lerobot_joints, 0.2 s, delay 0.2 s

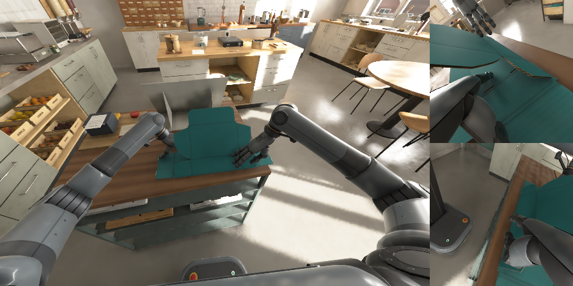R joints 29 59 -26 114 90 -93 -37, 463 -229 922, -18 -25 -95, 4 97 -26, 50, tips 28 82 93, 33 143 96, 6 153 102, -23 153 84. L joints 42 37 -36 83 83 -85 -53, 572 132 855, -10 9 -99, 3 100 9, 96, tips 20 34 111, 33 -144 95, 6 -159 93, -23 -150 90. Torso joints 656. Base. Camera 125 -8 1412, 69 -6 -72, -9 -100 0
{"right_j1.pos": 28.5, "right_j2.pos": 59.5, "right_j3.pos": -25.9, "right_j4.pos": 113.9, "right_j5.pos": 89.8, "right_j6.pos": -92.7, "right_j7.pos": -36.8, "right_grip.pos": 52, "right_thumb_x.pos": 28.0, "right_thumb_y.pos": 81.6, "right_thumb_z.pos": 92.8, "right_index_x.pos": 33.3, "right_index_y.pos": 142.7, "right_index_z.pos": 96.3, "right_middle_x.pos": 5.6, "right_middle_y.pos": 152.6, "right_middle_z.pos": 101.7, "right_ring_x.pos": -22.9, "right_ring_y.pos": 153.1, "right_ring_z.pos": 84.4, "left_j1.pos": 42.3, "left_j2.pos": 36.9, "left_j3.pos": -35.5, "left_j4.pos": 82.9, "left_j5.pos": 82.8, "left_j6.pos": -84.5, "left_j7.pos": -53.3, "left_grip.pos": 100, "left_thumb_x.pos": 20.5, "left_thumb_y.pos": 33.7, "left_thumb_z.pos": 110.9, "left_index_x.pos": 33.5, "left_index_y.pos": -144.1, "left_index_z.pos": 95.1, "left_middle_x.pos": 5.6, "left_middle_y.pos": -159.2, "left_middle_z.pos": 93.2, "left_ring_x.pos": -22.5, "left_ring_y.pos": -149.8, "left_ring_z.pos": 89.9, "t1.pos": 656.5, "forward.pos": 0.0, "left.pos": 0.0, "turn_left.pos": 0.0}

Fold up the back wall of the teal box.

{"right_j1.pos": 30.7, "right_j2.pos": 56.9, "right_j3.pos": -29.5, "right_j4.pos": 108.9, "right_j5.pos": 87.1, "right_j6.pos": -92.6, "right_j7.pos": -38.3, "right_grip.pos": 52, "right_thumb_x.pos": 28.1, "right_thumb_y.pos": 81.5, "right_thumb_z.pos": 92.8, "right_index_x.pos": 33.9, "right_index_y.pos": 143.5, "right_index_z.pos": 95.8, "right_middle_x.pos": 5.6, "right_middle_y.pos": 152.6, "right_middle_z.pos": 101.6, "right_ring_x.pos": -21.7, "right_ring_y.pos": 141.3, "right_ring_z.pos": 100.3, "left_j1.pos": 42.6, "left_j2.pos": 35.7, "left_j3.pos": -36.9, "left_j4.pos": 79.6, "left_j5.pos": 82.3, "left_j6.pos": -84.3, "left_j7.pos": -54.2, "left_grip.pos": 100, "left_thumb_x.pos": 20.6, "left_thumb_y.pos": 29.0, "left_thumb_z.pos": 114.6, "left_index_x.pos": 34.5, "left_index_y.pos": -148.1, "left_index_z.pos": 90.2, "left_middle_x.pos": 5.6, "left_middle_y.pos": -149.5, "left_middle_z.pos": 105.8, "left_ring_x.pos": -22.5, "left_ring_y.pos": -146.8, "left_ring_z.pos": 94.0, "t1.pos": 655.1, "forward.pos": 0.0, "left.pos": 0.0, "turn_left.pos": 0.0}
